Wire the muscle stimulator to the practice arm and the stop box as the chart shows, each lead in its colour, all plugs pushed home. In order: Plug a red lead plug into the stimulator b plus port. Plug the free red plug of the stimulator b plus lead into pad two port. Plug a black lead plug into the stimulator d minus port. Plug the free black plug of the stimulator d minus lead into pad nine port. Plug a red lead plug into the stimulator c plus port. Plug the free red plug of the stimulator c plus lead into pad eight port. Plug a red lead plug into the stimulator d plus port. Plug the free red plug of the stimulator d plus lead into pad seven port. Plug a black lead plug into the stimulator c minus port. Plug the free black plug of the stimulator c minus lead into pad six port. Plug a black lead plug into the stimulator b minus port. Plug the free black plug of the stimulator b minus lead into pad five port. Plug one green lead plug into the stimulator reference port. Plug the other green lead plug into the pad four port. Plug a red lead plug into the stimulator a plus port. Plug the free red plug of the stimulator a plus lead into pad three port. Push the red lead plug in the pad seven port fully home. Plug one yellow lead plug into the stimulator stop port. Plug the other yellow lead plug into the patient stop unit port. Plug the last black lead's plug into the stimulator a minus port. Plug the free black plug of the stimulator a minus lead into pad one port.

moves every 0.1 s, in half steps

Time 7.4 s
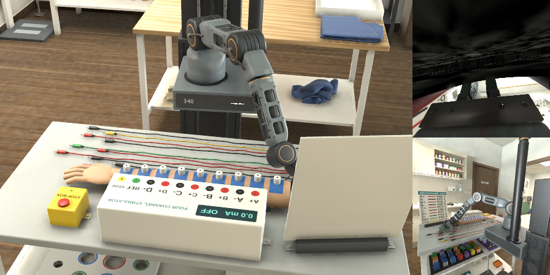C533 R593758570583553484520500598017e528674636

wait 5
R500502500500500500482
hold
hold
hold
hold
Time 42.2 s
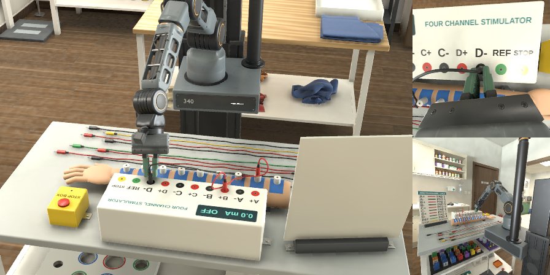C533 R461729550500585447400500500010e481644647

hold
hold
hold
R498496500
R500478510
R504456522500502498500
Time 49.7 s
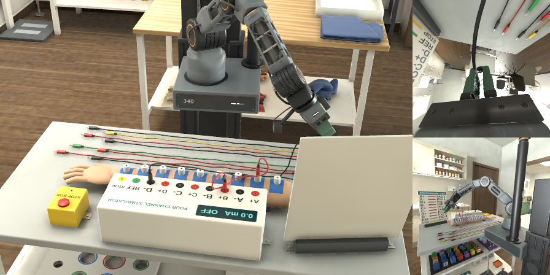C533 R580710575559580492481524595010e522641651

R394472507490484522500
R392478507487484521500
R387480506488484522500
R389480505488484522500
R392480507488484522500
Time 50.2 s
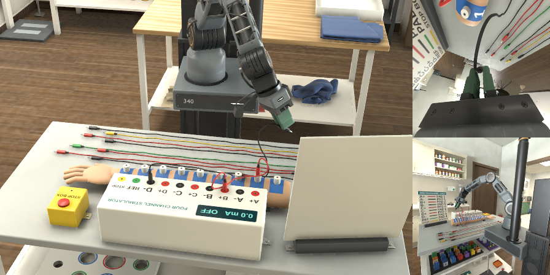C533 R550704577544589490462529588010e511631658

R392478507488484522500
R389478505488484522500
R389480505488484522500
R387480506488484522500
R389480505487484521500
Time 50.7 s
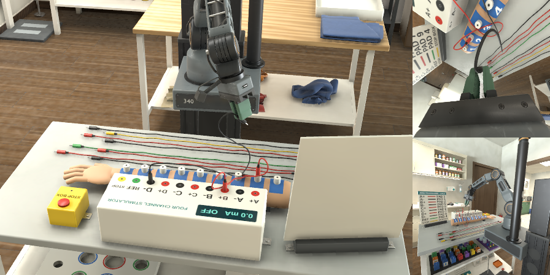C533 R521699579528595484444529578010e502625666

R389482505489484520500
R389484505488484522500
R389486505488484522500
R387486506488484522500
R387490506488486522500
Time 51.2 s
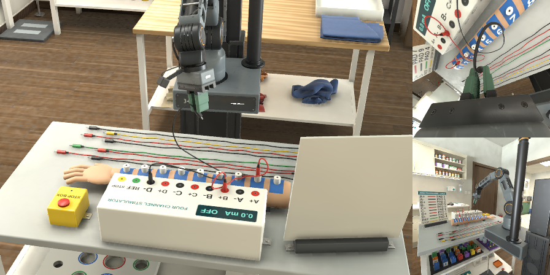C533 R491695580512596476428525565010e495621672

R387492506488486522500
R390496507488484522500
R388502508487484521500
R389508505487484521500
R393522505488486522500
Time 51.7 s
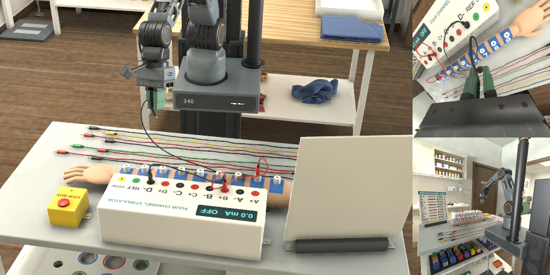C533 R461696582497594466416516551010e489621675

R401538501486486523500
R416560498486484523500
R432580496488484522500
R454594492487486521500
R472598489487486521500
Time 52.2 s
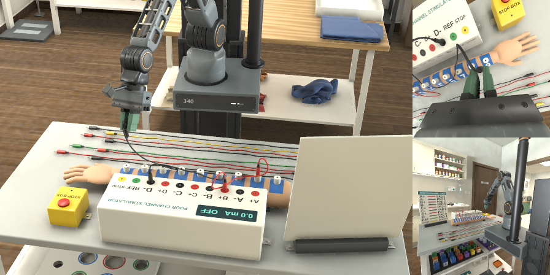C533 R442715581485587454407504538010e481625669

R486586490491490516500
R495568493
R499546496498498502500
R499526496
R500512498
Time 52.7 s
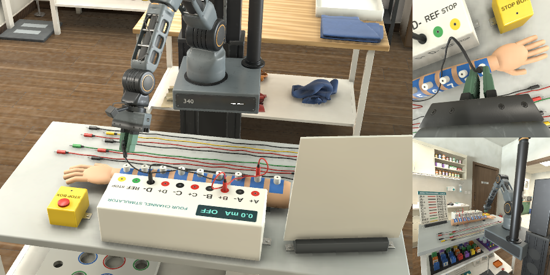C533 R441729580482585451406500534010e478630662

hold
hold
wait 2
R500502500
R500506500
R500510502
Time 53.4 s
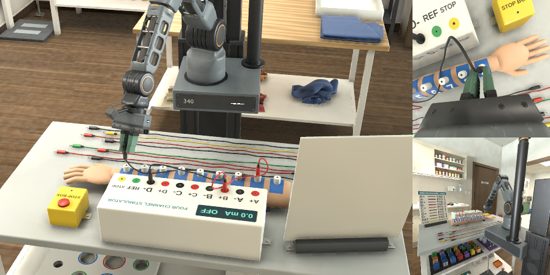C533 R441730580482585451406500534010e477631661

R500512502
R500512500
R502512500
R502512500
R500512500
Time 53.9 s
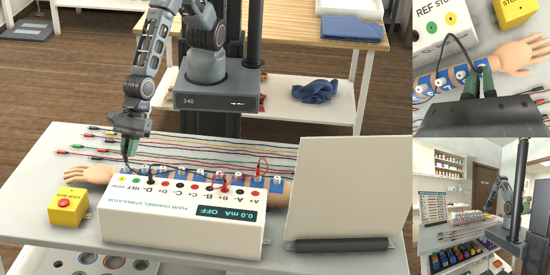C533 R441733580482585450406500534010e477632660

R498510500
R498512500
R498516500
R500518500
R500518502
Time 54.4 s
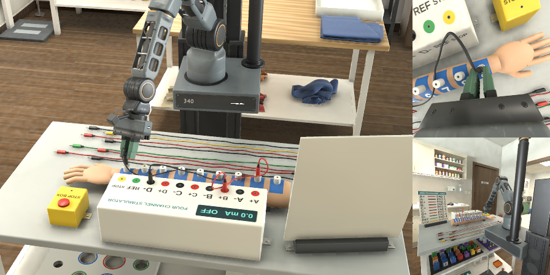C533 R441735579482584450406500534010e476633659

R500522502
R500524502
R500528502
R500532502
R500498500502500500500
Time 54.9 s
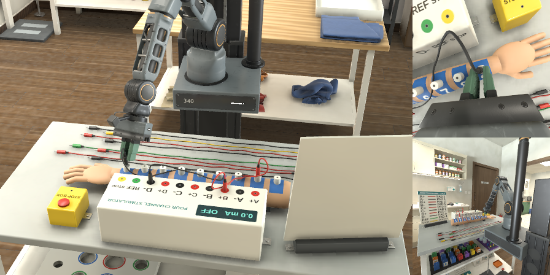C533 R441736579481584449406500534011e476634658

hold
hold
hold
hold
hold
R500498502502500500500
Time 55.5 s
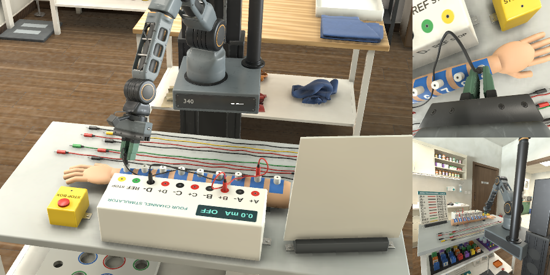C533 R441736579481584449406500534010e476634658

R500496502
hold
hold
hold
R500502502
R501506504
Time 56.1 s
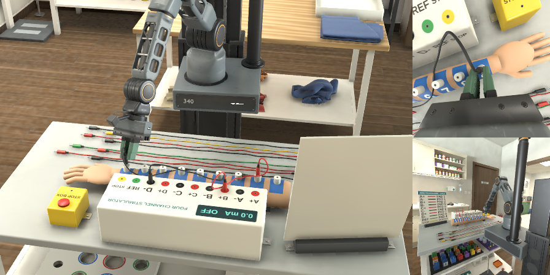C533 R441735579481585450406500534010e476634659

R500512502
R500516502500500498500
R501518504498500498500
R501518504496498501500
hold
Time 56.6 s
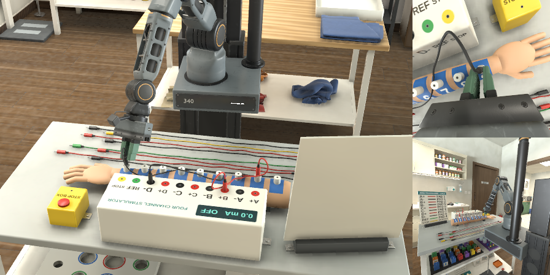C533 R441736579481582447406500534010e476634658

R501516504
R501516504502500498500
hold
hold
hold
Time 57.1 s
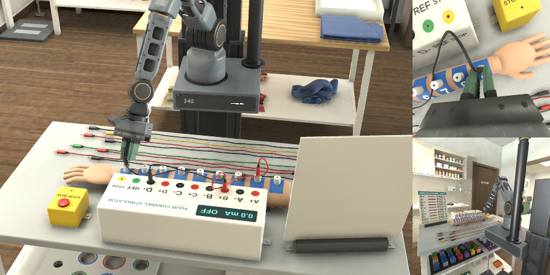C533 R441736579481582446406501534010e476634658

R501518504502500500500
R501518504500500500500
R501520504498500498500
R501516504496500499500e496504499
R501514506496500501500
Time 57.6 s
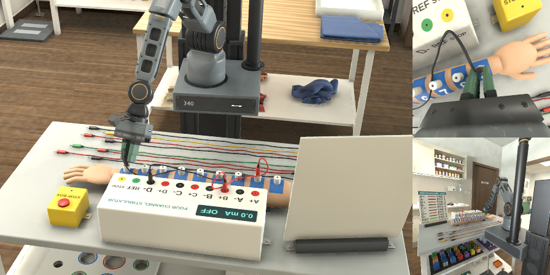C533 R441737580481581444406501534010e476635659

R501516504
hold
hold
hold
R500500502502500500500
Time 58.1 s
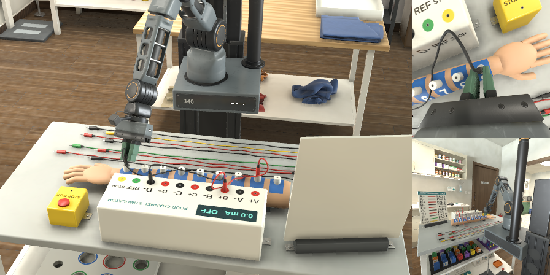C533 R441737580480580443406502534010e475634658

R501500504
hold
hold
hold
R500500500500500500500
hold
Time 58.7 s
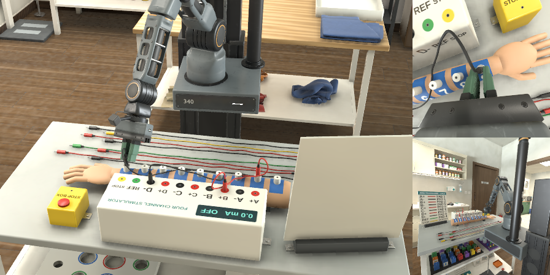C533 R441737580481580443406502534010e476634658

hold
hold
R500500500500500500510
hold
hold
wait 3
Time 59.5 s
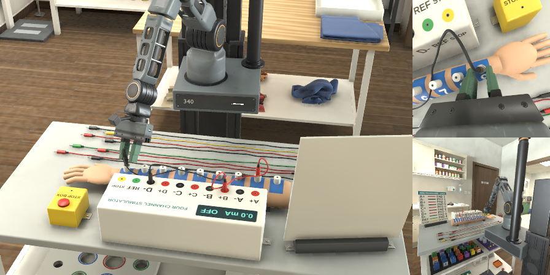C533 R441737580481580443406501534020e476634658

R500490500
R500466502496500503500
R498438502491500506500
R498412502487500506500
R497400507485500507500
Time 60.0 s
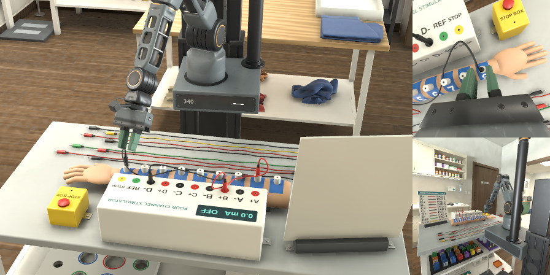C533 R441725580478576438406500534020e479628665

R494406521487498508500
R490424536492490512523
R490448546500478514500
R489470553507470515500
R489486555513470514500
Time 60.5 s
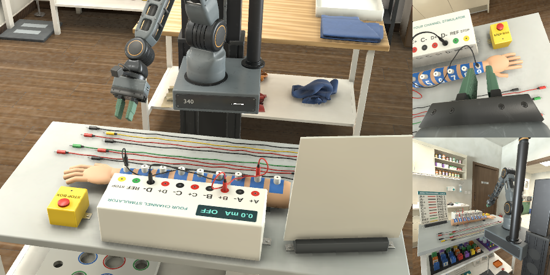C533 R439707590479570432403491520020e483619681

R490494557519472513500
R490498557522472512500
R488500557524474512500
R489500555527476514500
R489500551527478514500
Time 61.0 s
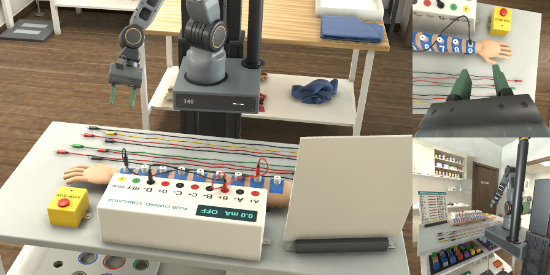C533 R436705606486581443403477492043e485617689

R486504547529480515500
R484508546531482515500
R483512542531484515500
R482514538531486515500
R483518531531486515500
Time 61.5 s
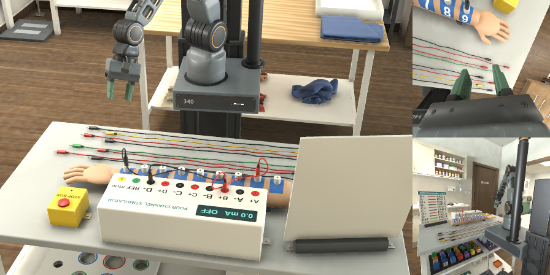C533 R432708618481592465410470469043e486616691

R484520525531486515500
R483520521531484517500
R483520517531484517500
R482522515531486517500
R484522513529486517500
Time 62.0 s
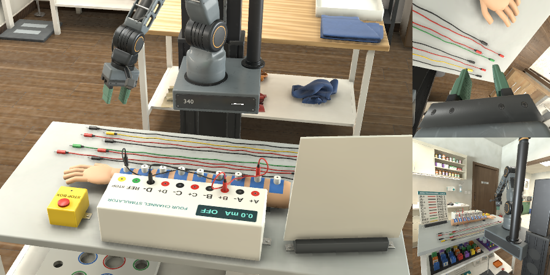C533 R428713623472595487419469450043e483618685

R484520511528484519500
R485520509528484519500
R485520507528484519500
R483520505528484521500
R483520505526484522500
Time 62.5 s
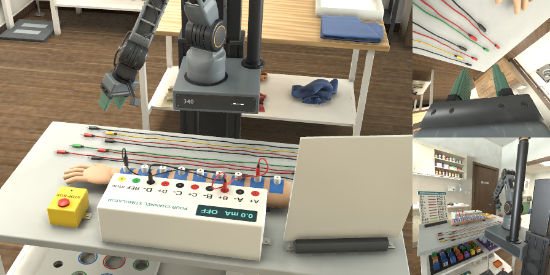C533 R423719626453588508435472429043e481621677

R485520505524484522500
R487518504524482522500
R487518504524480522500
R487520504522480522500
R486520502520480523500
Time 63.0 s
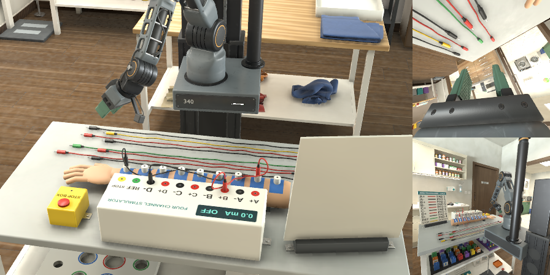C533 R419724627434573517454478414043e479626669

R486520500520478523500
R488520500520478523500
R488520502518476523500
R488526502518476521500
R488542500517482515500
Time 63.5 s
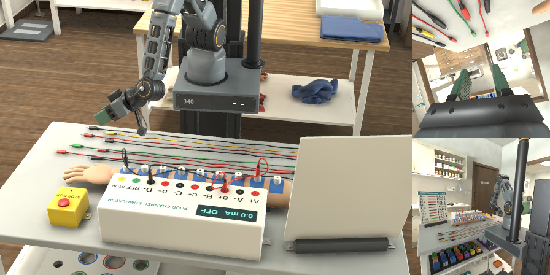C533 R415730627417555513477488403043e477631661

R488556500516488507500
R490568502512494500500
R495568505510498496500
R498552502508500497500
R500532502506500497500
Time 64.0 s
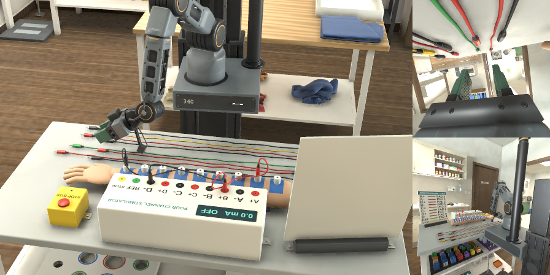C533 R413746628416552514482499402043e471643651

R502514500
R500504500
R500500500
hold
hold
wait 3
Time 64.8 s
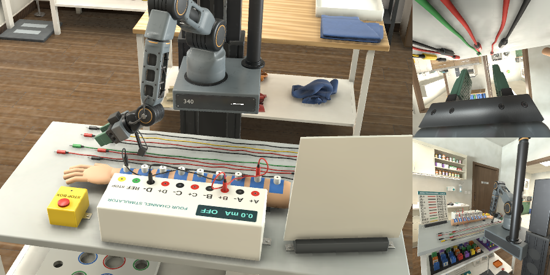C533 R413748628416552515483500402043e471644650

R500512498500500500474
R499524494
R497530494
R497532496
R500526498
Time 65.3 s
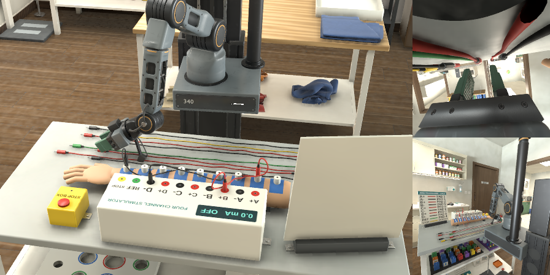C533 R413755627416552515482500402029e469649647

R500518498
R499510496
R499504492
R499502492
R499504496
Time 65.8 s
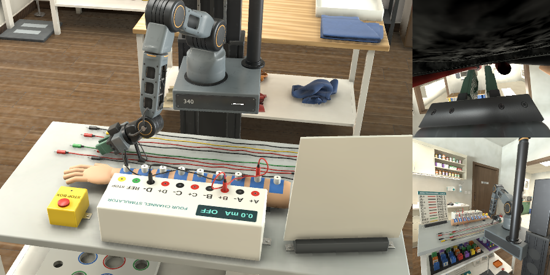C533 R412757625416552515482500402017e468652646

R500506500
R500508502
hold
R500502500500502500500
hold
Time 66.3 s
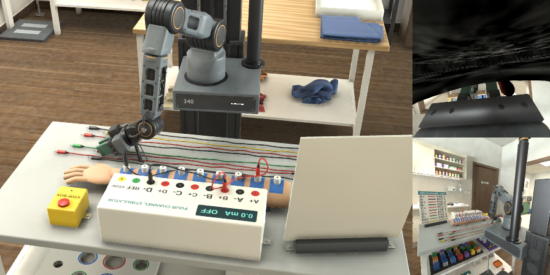C533 R412758625416552515482500402017e468653645

R500502500500500500482
hold
hold
hold
hold
hold
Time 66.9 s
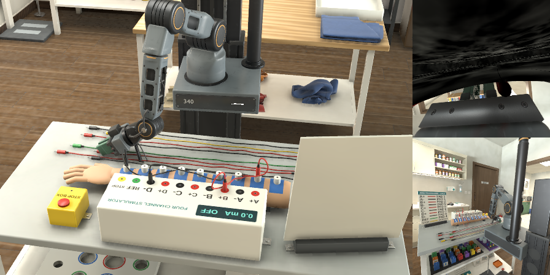C533 R413758625416552515482499402010e468653645

hold
hold
R512480498500502498500
R524458496497504496500
R535440494488510490500
R541434493481516483500
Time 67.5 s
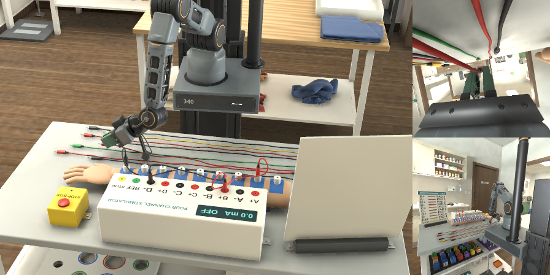C533 R418749624420558516477495403010e472646649

R547432490476520482500
R552434485476520480500
R556438482476520480500
R557440480476522480500
R561442475476522480500
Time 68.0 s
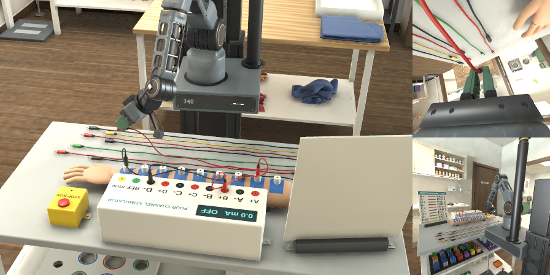C533 R433731620435574515457480412010e482630661

R562446473476520480500
R564448472476520478500
R566452470478520478500
R567454466478520479500
R569458464476522480500
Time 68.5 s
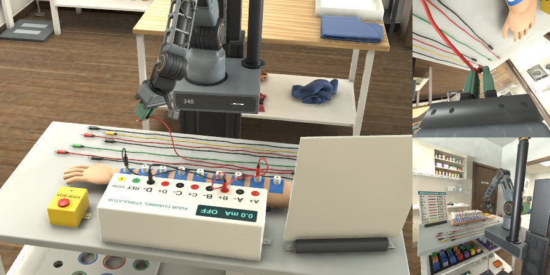C533 R451718612452588507438472427010e490622672

R568460460476522480500
R567462454476520480500
R564466448476520480500
R561468443476520478500
R558474435476520478500
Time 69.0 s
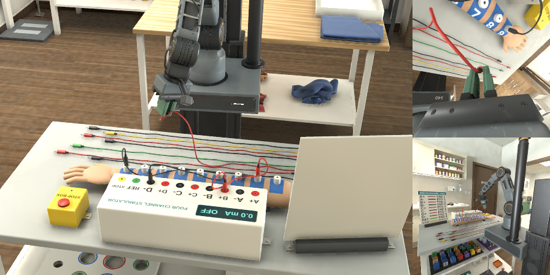C533 R468709599470595494420471447010e494620675

R554480427476520480500
R550486424474520480500
R545490421474520480500
R538494418476520480500
R534498415476520480500
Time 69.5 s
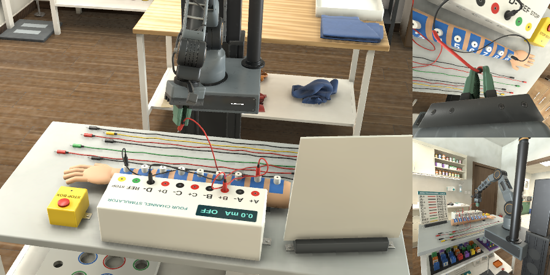C533 R481706578485596477407478469010e495624668

R529504414474520480500
R527508414474520478500
R527514414476520478500
R526522416476520480500
R523534423475520482500
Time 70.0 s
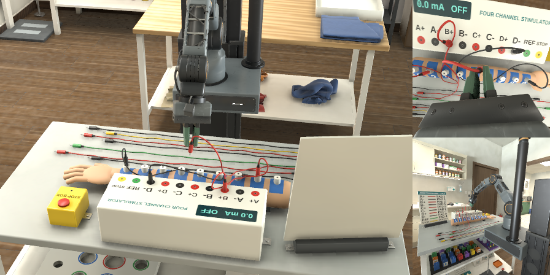C533 R488709555497591458401492491010e495632656

R518544432476520482500
R510550454483514487500
R503552473488508492500
R502540486
R499526492
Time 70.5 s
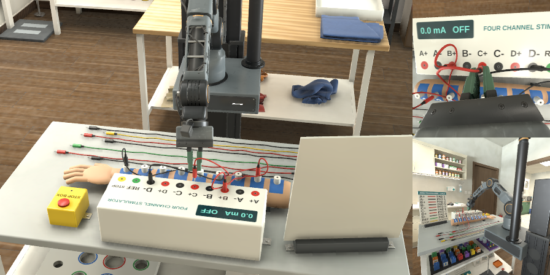C533 R490721545500585448400500500010e495640647

hold
R500504500
hold
R500500500
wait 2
R500502500
R500506500
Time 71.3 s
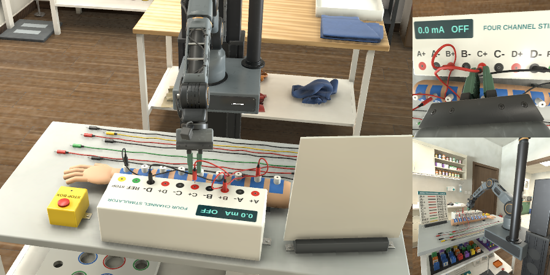C533 R490722545500585448400500500010e495641646

R500510500
R500512500
R500512500
R500512500
R500512500
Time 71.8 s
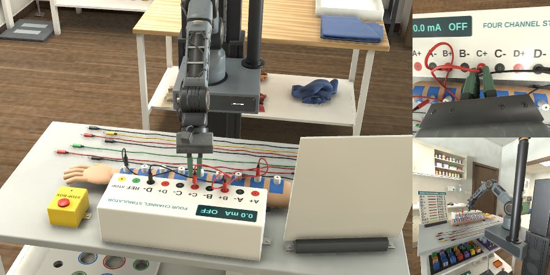C533 R490725545500585448400500500010e495642645

R500512500
R500512500
R500514500
R500518500
R500518500
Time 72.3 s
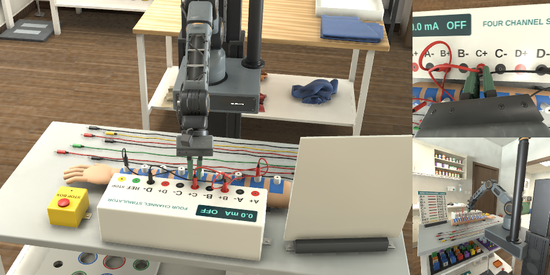C533 R490727545500585447400500500010e495643645

R500520500
R500522500
R500526502
R500530502
R500532502
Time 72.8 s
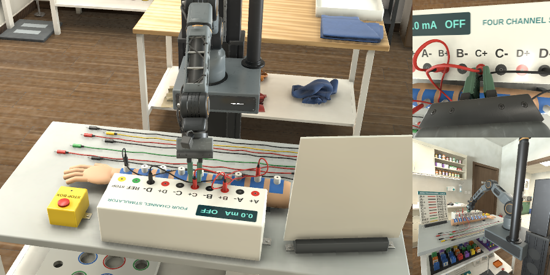C533 R490729545500584446400500500010e495644644

R500500500502500500500
R500500500504500499500
hold
hold
hold
hold
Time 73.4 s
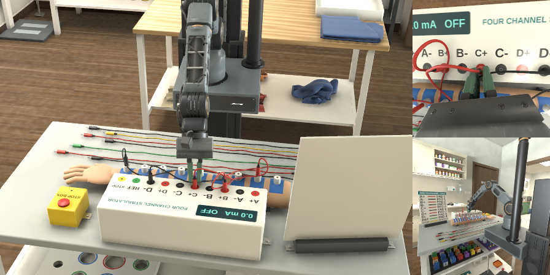C533 R490729545500585447400500500010e495644644

R500500500502500500500
R500498500
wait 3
R500498500500500500510
hold
hold
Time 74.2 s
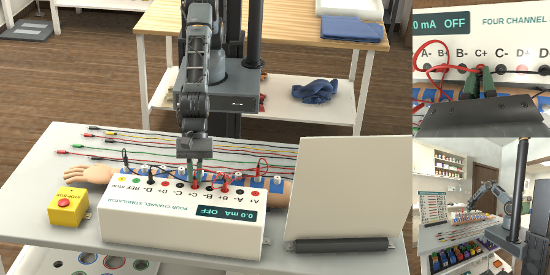C533 R490729545500585448400500500015e495644644

hold
hold
hold
R501488506
R501466518500500500497
R508450531505504495500
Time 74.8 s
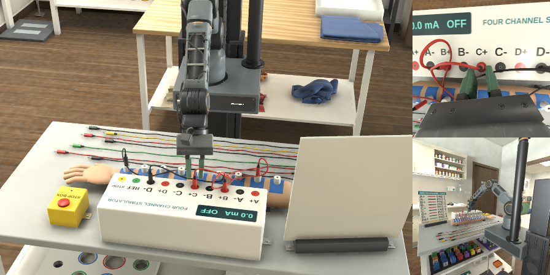C533 R490727546500585448400500500020e495641646

R517444542512514486500
R531450549517520481500
R544462555521522478500
R554474555520524476526
R561484556520524476500
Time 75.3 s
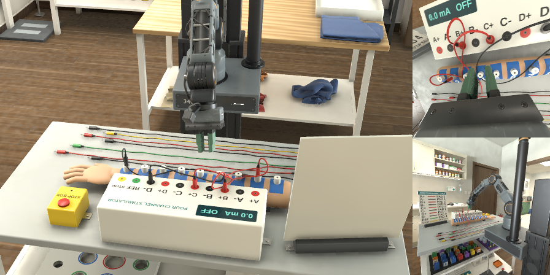C533 R500714560507591460403516519017e498632656

R565492556521522478500
R566496553521522478500
R568500551520522476500
R568504551520522476500
R570504551520524476500
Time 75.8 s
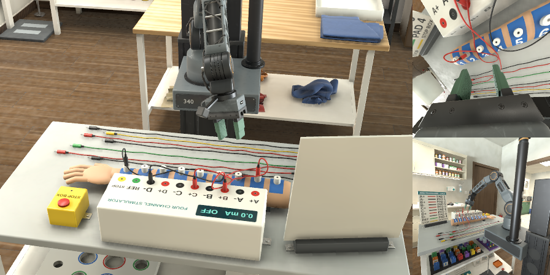C533 R517713574520594474414530542043e502627662

R570506551521524478500
R571506548519522478500
R573508544518522476500
R574510542520522476500
R573512536520522476500
